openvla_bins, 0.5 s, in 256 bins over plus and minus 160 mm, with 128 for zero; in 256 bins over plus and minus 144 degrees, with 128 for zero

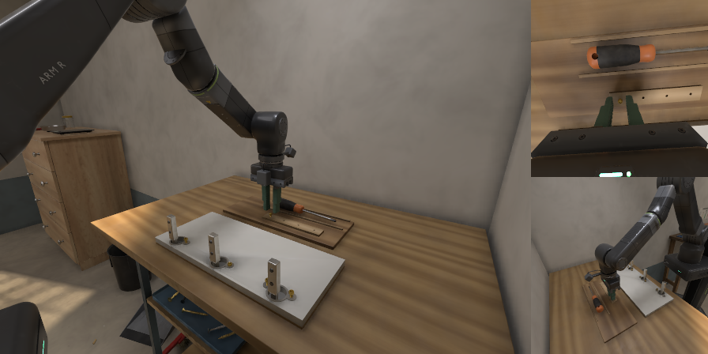R 17 85 688, 1 96 28, 80 16 -58, 22. Base. Camera 1120, -1 -96 -28

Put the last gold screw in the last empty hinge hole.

128 134 130 128 128 128 0 128 128 128
